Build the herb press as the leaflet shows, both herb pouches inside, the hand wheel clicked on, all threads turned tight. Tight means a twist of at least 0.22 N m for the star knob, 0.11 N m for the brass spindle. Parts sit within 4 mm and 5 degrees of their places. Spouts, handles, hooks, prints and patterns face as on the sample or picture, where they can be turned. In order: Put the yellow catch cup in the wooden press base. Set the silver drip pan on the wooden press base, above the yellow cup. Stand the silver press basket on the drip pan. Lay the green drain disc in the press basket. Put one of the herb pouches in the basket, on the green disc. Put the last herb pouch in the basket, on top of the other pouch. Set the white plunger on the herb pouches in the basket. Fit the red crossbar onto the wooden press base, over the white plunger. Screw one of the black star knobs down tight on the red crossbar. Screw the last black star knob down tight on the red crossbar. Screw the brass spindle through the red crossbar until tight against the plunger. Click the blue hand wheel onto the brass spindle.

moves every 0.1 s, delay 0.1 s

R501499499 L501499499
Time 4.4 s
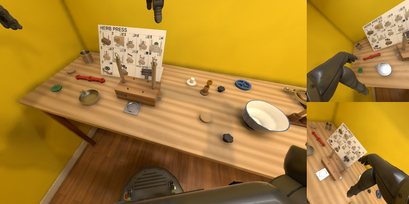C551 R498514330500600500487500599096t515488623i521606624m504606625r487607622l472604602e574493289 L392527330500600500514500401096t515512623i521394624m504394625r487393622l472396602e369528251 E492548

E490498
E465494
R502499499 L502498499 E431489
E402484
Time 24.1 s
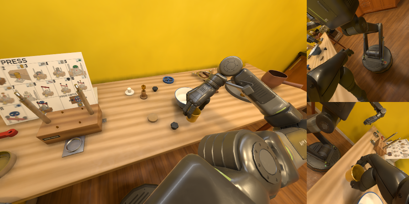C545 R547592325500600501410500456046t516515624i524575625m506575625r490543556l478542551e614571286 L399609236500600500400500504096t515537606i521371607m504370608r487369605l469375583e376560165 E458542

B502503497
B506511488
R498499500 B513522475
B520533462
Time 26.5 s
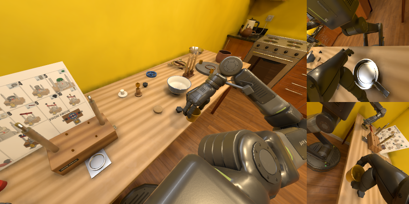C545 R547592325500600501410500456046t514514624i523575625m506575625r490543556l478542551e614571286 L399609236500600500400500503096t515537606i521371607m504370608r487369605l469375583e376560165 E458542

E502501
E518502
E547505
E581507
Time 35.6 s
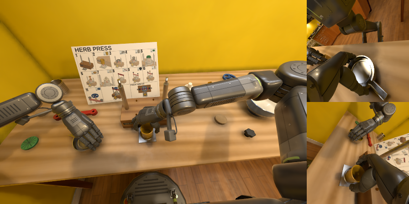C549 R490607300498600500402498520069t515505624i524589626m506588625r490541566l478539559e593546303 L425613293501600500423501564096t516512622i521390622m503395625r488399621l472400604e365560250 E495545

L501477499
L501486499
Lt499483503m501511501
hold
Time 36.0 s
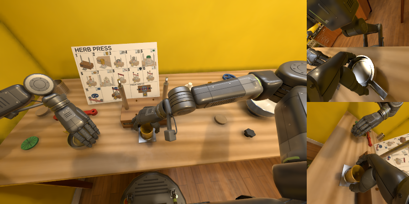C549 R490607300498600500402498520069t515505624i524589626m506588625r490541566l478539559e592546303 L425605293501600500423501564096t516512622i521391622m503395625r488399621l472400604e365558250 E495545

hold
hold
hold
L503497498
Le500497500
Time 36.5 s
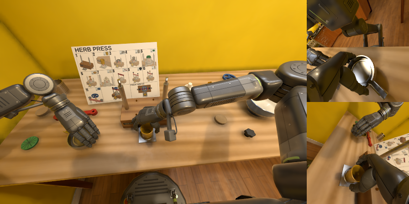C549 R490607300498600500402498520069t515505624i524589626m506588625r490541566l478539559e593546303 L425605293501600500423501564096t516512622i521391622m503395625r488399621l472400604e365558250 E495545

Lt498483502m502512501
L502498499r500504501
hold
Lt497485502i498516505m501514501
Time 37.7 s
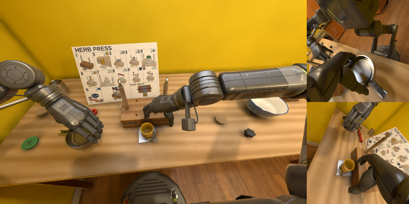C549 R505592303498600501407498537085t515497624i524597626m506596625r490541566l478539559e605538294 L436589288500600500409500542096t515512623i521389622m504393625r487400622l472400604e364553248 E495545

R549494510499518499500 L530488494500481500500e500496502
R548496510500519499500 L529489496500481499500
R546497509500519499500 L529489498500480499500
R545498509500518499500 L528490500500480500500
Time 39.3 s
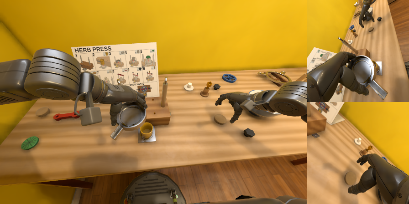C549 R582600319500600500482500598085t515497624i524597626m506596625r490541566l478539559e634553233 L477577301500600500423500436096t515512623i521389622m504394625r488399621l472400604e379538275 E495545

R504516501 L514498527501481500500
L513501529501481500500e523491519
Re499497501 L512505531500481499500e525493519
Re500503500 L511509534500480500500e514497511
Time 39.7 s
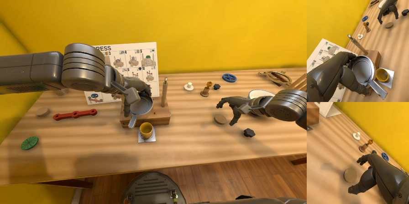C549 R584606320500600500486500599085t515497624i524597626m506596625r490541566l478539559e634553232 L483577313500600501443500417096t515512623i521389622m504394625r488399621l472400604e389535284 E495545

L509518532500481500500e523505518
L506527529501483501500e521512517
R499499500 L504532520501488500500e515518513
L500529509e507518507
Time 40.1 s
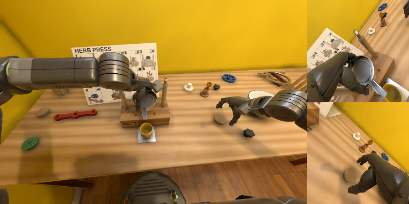C549 R584607320500600500486500599085t515497624i524597626m506596625r490541566l478539559e634554232 L487587326499600501466500406096t515512623i521389622m504394625r488399621l472400604e398536291 E495545

L499518501e500510502
hold
hold
Lt499487502i497517505m501514502r500504501
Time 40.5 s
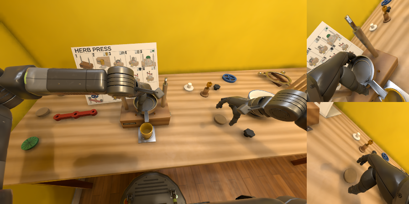C549 R584607320500600500486500599085t515497624i524597626m506596625r490541566l478539559e634554232 L487593327500600501469501405096t515512623i521389622m504394625r488399621l472400604e400541293 E495545

L499499499
hold
hold
R498498499 L497499499
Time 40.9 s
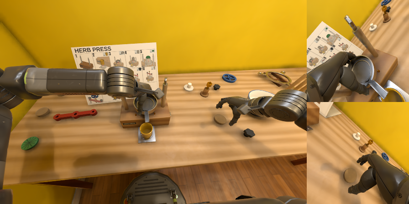C549 R584607320500600500486500599085t515497624i524597626m506596625r490541566l478539559e634554232 L487593327500600501468501405096t516513623i520389622m504394626r487400622l472400604e400541293 E495545

R497498499
hold
Lt496486502r502503500
L499498500
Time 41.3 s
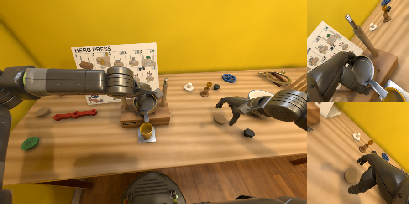C549 R584606320500600500486500599085t515497624i524597626m506596625r490541566l478539559e634554232 L487594327500600501468501405096t516513623i520389622m504394626r488400622l472400604e399541293 E495545

hold
L498501500499499500500
L497504500497498499500
L498506500
L498507500
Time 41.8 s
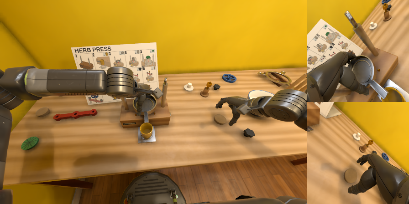C549 R584607320500600500486500599085t515497624i524597626m506596625r490541566l478539559e634554232 L486595327501600498470499405096t516513623i520389622m504394626r488400622l472400604e399542293 E495545

L499507499t495486502i499518505m502514501r501503501
L499506499
hold
hold
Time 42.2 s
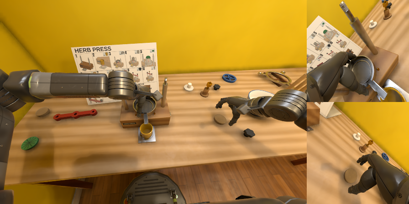C549 R584607320500600500486500599085t515497624i524597626m506596625r490541566l478539559e634554232 L486598327501600499470499405096t514513622i521390622m504394626r488400622l472400604e399544293 E495545

L499501499t498489502i498515504m501512501
L499502500t499494501i499507502m500506500r500501500
L499501500t501500500i500499500m500499500r500499500
Lt500501500i500499499l500499499
L499499499i500499499m500498499r500498500l500498499
L499497499t499501500i500499499m500498499r500497500l500497498
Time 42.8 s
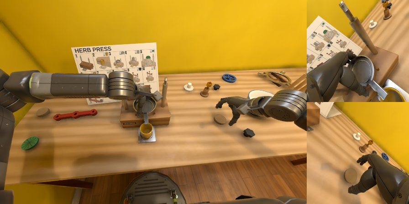C549 R584607320500600500486500599085t515497624i524597626m506596625r490541566l478539559e634554232 L486598327501600499470499405096t515516622i522388621m504393625r488399622l472399604e399545293 E495545

L499487500t500502499i500496497m500496497r500496500l500495497
L498475500t500509494i500492494m500491494r500488495l500489492
L496461500500498500500t501509495i500494496m500493495r500488494l500490493
L491451499500495500500t501503497i500498499m500497498e497470493
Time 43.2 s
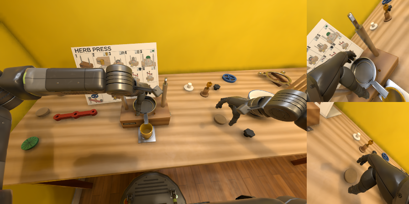C549 R584607320500600500486500599085t515497624i524597626m506596625r490541566l478539559e634554232 L486592327501600498470499405096t514521619i522383617m504386621r488390620l472391598e399542293 E495545

L481450499500494500500t502499500i499503502l500499500
L469453500500492500500i499504503
L457463501500491500500t501499500
L450474502500491500500t499499500
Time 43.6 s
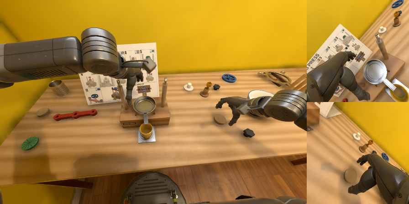C549 R583607320500600500486500599085t515497624i524597626m506596625r490541566l478539559e634554232 L477572327501600499480499402096t516522618i521384618m504385620r488384616l471387596e394532288 E495545

L446484503500490501500
L444491505500489501500t499500500l500499499e469502470
L444496506500489500500e472503469
R500499500 L443500507500488500500
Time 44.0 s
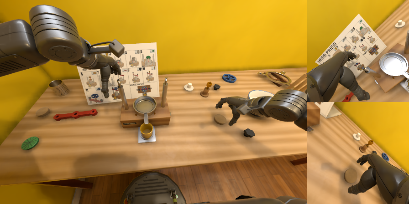C549 R584607320500600500486500599085t515497624i524597626m506596625r490541566l478539559e634554232 L455566329501600499494499400096t515521618i521385619m504385620r488384616l472388597e382531276 E495545

L443503508500488500500l500499499
L443506510500488501500
L444508511500488501500
L444510512500488501500
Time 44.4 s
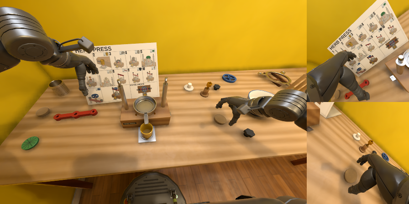C549 R584606320500600500486500599085t515497624i524597626m506596625r490541566l478539559e634554232 L432568332501600499511499401096t515521618i521385619m504385620r488384616l472389598e372535264 E495545

L446511513500488500500
L446512515500488500500e491507482
L446512516501489501500
L447512517501489501500
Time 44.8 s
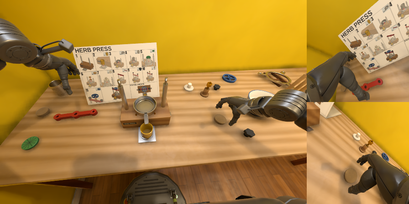C549 R584606320500600500486500599085t515497624i524597626m506596625r490541566l478539559e634554232 L410573338501600499528499404096t515521618i521385619m504385620r488384616l472389598e367540256 E495545

L449513518500490501500
L449513521500491501500
L450513523501492500500
L451514524501492500500
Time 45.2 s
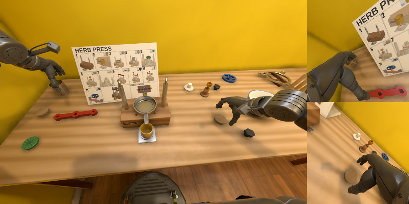C549 R584606320500600500486500599085t515497624i524597626m506596625r490541566l478539559e634554232 L388578346500600499541499409096t515521618i521385619m504385620r488384616l472389598e365543253 E495545

L451513526501494501500e504501510
L453513527500497501500
L455512530
L457513533501499500500
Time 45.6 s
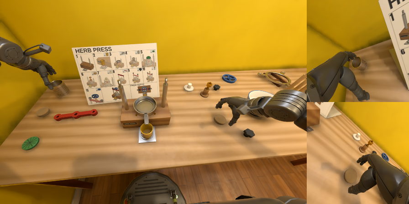C549 R584607320500600500486500599085t515497624i524597626m506596625r490541566l478539559e634554232 L368584357500600499547499412096t515521618i521385619m504385620r488384616l472389598e367545257 E495545

L462511535
L467512535
L478513527
L489514516
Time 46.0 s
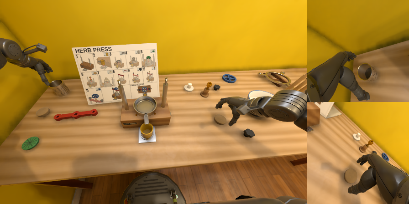C549 R584607320500600500486500599085t515497624i524597626m506596625r490541566l478539559e635554232 L352590370501600499548499412096t515521618i521385619m504385620r488384616l472389597e374547270 E495545

L496510507
L500503502
hold
hold
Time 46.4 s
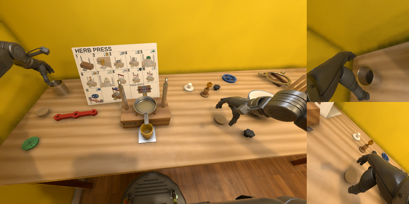C549 R584607320500600500486500599085t515497624i524597626m506596625r490541566l478539559e634554232 L351594373500600500548500412096t515521618i521385619m504385620r488384616l472389597e378549275 E495545

hold
hold
L501498500
L502498500
hold
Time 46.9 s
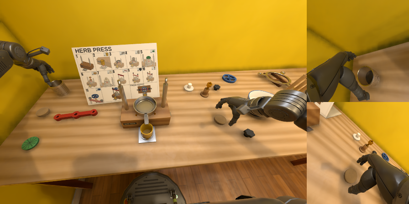C549 R584607320500600500486500599085t515497624i524597626m506596625r490541566l478539559e634554232 L351593373500600500548500412096t515521618i521385619m504385620r488384616l472389597e378549275 E495545

hold
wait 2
Lt500499501i501502501m500501501r500507502
Lt500496504i502506504m501504503r500538502l501517508
Lt500492505i503508505m502507504r501568479l504551506
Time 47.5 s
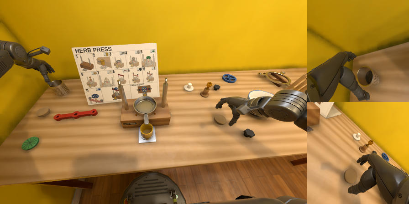C549 R584607320500600500486500599085t515497624i524597626m506596625r490541566l478539559e634554232 L351593373500600500548500412096t515521618i521386620m504385620r488389617l472389597e378549275 E495545

Lt500492504i502507504m502507504r502563453l507569480
Lm501505503r503535454l506551455
Lr502508475l503521461
Ll501502482
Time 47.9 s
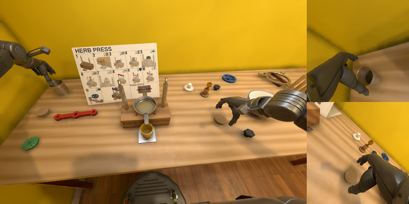C549 R584607320500600500486500599085t515497624i524597626m506596625r490541566l478539559e634554232 L351593373500600500548500412096t515513623i524395624m506393625r490460573l479462571e378549275 E495545

Lr500500498
L501502497t500495502i500505501m500505500r500500495l500499496
L502508493i500505501
L502513492i500503500m500504500
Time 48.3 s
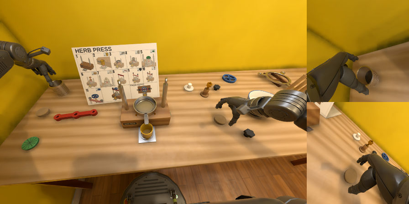C549 R584607320500600500486500599085t515497624i524597626m506596625r490541566l478539559e634554232 L352594373500600500548500412096t515510624i523400626m506396625r490460568l479461561e378549274 E495545

L501513495t500494501m500505500
L501513498500501500500t500495500i501497498
L500512499t500496500i501496498m500505500e499501500
L500510500t500497500i501492498m500505500
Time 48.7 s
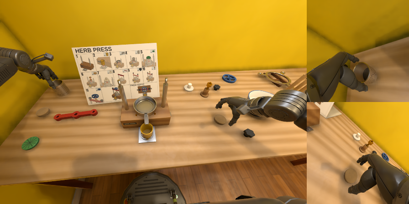C549 R584607320500600500486500599085t515497624i524597626m506596625r490541566l478539559e634554232 L352600371500600500547500412085t515503625i523405627m506402625r490460566l478461559e376551272 E495545

L500507500t500496500m500505500
L501505500i500493498m500505500
L500502499t500497500m500505500
Lt500497500m500505500
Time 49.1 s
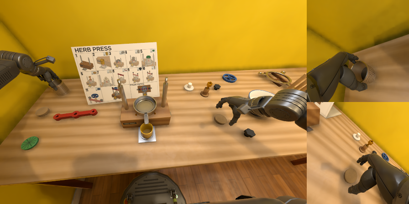C549 R584606320500600500486500599085t515497624i524597626m506596625r490541566l478539559e634554232 L352603371500600500547500412081t516499625i524397625m506408625r490460566l478461559e376551272 E495545

Lt499497500m500505500
Lt499497500m500505500
Lt500497500m501500500
Lt500500499m500499500
Lt500494500i500503501m500504499
Lt501486500i500507502m500509499r500500497l501500497
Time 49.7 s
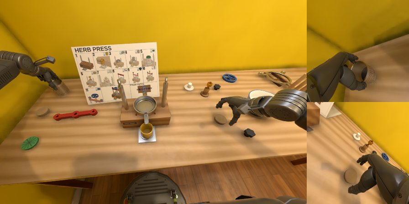C549 R584606320500600500486500599085t515497624i524597626m506596625r490541566l478539559e634554232 L352603371500600500547500412077t515496624i524396625m506412626r490460566l478461559e376551272 E495545

Lt501478499i499511502m500512498
Lt501480499i499508502r500500497
Lt500480498i500507501m500515498r500500497l501500498
L500497500m500517498r500500497l500500498
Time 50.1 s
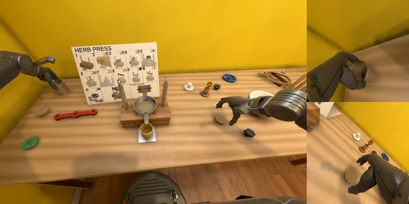C549 R584606320500600500486500599085t515497624i524597626m506596625r490541566l478539559e634554232 L352603371500600500547500412067t516491625i523407628m506411625r490460563l479461557e376551272 E495545

L500493500r500500497l500500498
L501486500m500518497r500500497l500500498
L501478499
L500473499t499481498r500499498l500499498
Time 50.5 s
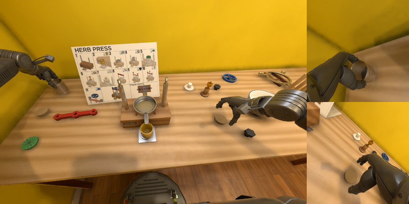C549 R584606320500600500486500599085t515497624i524597626m506596625r490541566l478539559e635554232 L352600371500600500547500412066t516491625i524409628m506412625r491460560l479460554e376551272 E495545

L500474499
L501481499
Lr499499499l500499499
hold
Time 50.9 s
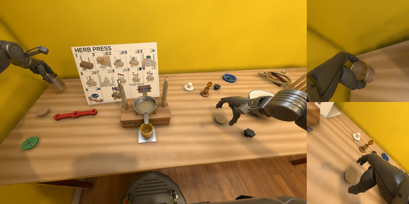C549 R584606320500600500486500599085t515497624i524597626m506596625r490541566l478539559e634554232 L352591371500600500547500412066t516491625i524409628m506412625r491460558l479459552e376547272 E495545

L500499500
Lr500499499l500499499
hold
L501493498
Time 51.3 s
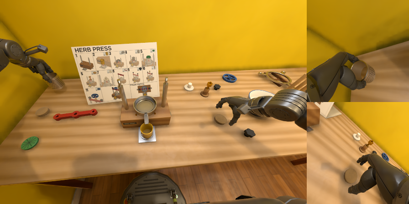C549 R584606320500600500486500599085t515497624i524597626m506596625r490541566l478539559e635554232 L352591371500600500547500412066t516491625i524409628m506412625r490459557l478458551e376547272 E495545

L503482497r500498499
L510470495
L522461490500501500500
L533458485500502500500
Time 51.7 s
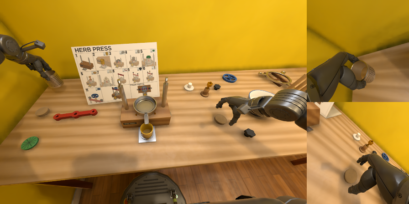C549 R584606320500600500486500599085t515497624i524597626m506596625r490541566l478539559e635554232 L354585370500600500547500412066t516491625i524409628m506412625r490457556l478458551e376545271 E495545

L540461482500502500500e492483486
L545465481499503500500e494485488
L548467480499503500500e497486491
L548470480499504500500e498488492
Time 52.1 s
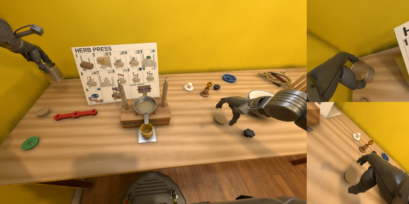C549 R584606320500600500486500599085t515497624i524597626m506596625r490541566l478539559e634554232 L369570364500600500544500410066t516491625i524409628m506412625r490457556l478458551e372539265 E495545

L549472480500504500500e500487496
L550473480500504499500
L551475480499504499500
L550476480499505499500
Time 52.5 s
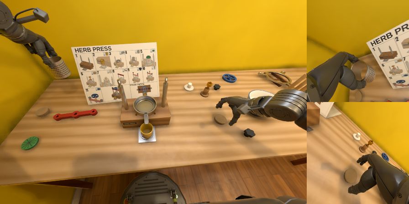C549 R584606320500600500486500599085t515497624i524597626m506596625r490541566l478539559e634554232 L389558356499600500540501408066t516491625i524409628m506412625r490457556l478458551e372534263 E495545

L551476481500505500500
L552478481500505500500e510484508
L552478481499504500500e513481510
L551480481499504499500e514482511
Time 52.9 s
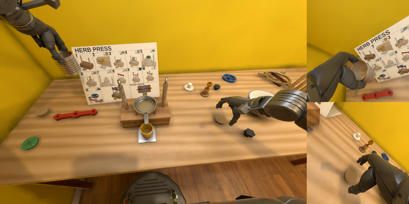C549 R584606320500600500486500599085t515497624i524597626m506596625r490541566l478539559e634554232 L410549348499600500533501406066t516491625i524409628m506412625r490457556l478458551e375529265 E495545

L552480481500505499500
L553482481500505500500
L553483481499505500500
L554484482499504500500t498481498i499501500m500517498
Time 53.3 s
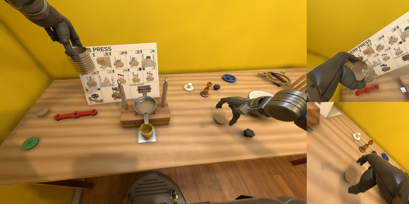C549 R584607320500600500486500599085t515497624i524597626m506596625r490541566l478539559e634554232 L432541340499600500527500404066t516491625i524409628m506412625r490457556l478458551e381522270 E495545

L554486483500504499500e527480515
L554490483500504499500e529479514
L554493483500504500500
L555499484500504500500
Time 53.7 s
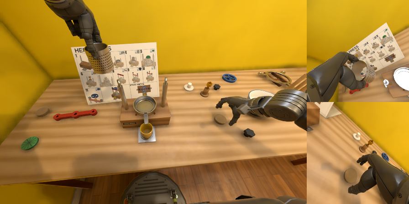C549 R584606320500600500486500599085t515497624i524597626m506596625r490541566l478539559e634554232 L454536333500600500522500402066t514491624i523409628m506411626r490457556l478458551e392514277 E495545

L554508486500504499500
L550519489500503499500
L540532493500503500500e526503516
L530545495e519510516
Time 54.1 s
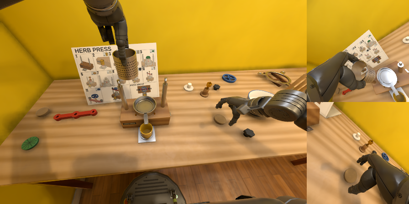C549 R584607320500600500486500599085t515497624i524597626m506596625r490541566l478539559e634554232 L477539327500600500517500401066t514491624i523409628m506411626r490457556l478458551e406510285 E495545

L518552498e510517515
L510554499500501499500
L504554500
L501546499
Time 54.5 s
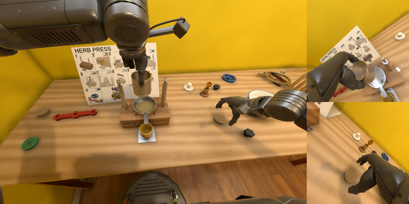C549 R583607320500600500486500599085t515497624i524597626m506596625r490541566l478539559e634554232 L486560326499600500515500401066t514491624i523409628m506411626r490457556l478458551e411516291 E495545

L500536499
L499522499
L499509499t501481498i500502500m500518497
hold
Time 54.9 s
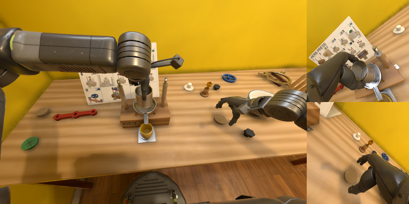C549 R584606320500600500486500599085t515497624i524597626m506596625r490541566l478539559e634554232 L487575326500600500514500401066t514491624i523409628m506411626r490457556l478458551e411524294 E495545

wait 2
L499499500
L498499500
hold
L498499500
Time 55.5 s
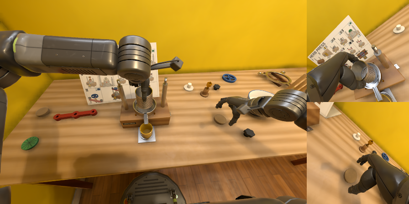C549 R584607320500600500486500599085t515497624i524597626m506596625r490541566l478539559e634554232 L487576326500600500514500401066t515491625i523409627m506411626r490457556l478458551e411525294 E495545

hold
hold
hold
L498504499
L498508498
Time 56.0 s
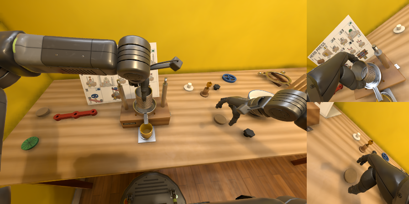C549 R584607320500600500486500599085t515497624i524597626m506596625r490541566l478539559e634554232 L487576326500600500514500401066t515491625i523409627m506411626r490457556l478458551e411525294 E495545

L499510499e502501501
L499509500500499499500
L499508500
L499507499
